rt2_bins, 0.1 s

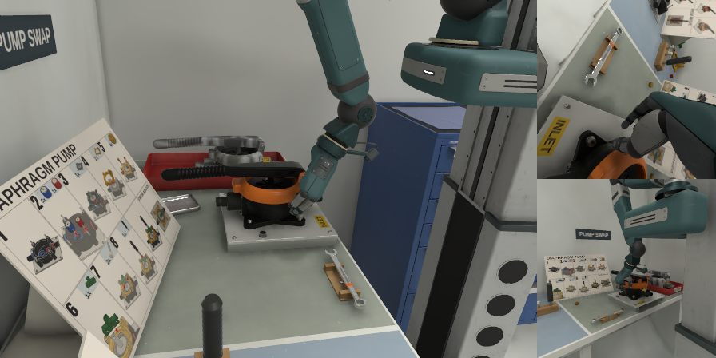R 363 50 101, 35 -48 -80, 39 85 -35, 11, tips 15 29 124, 15 65 125, 6 44 74. Base. Camera 455 800 478, -3 -92 -39, -100 2 4

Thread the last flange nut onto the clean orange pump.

0 134 135 129 117 151 152 225 128 128 128 128 128 128 128 128 128 128 128 128
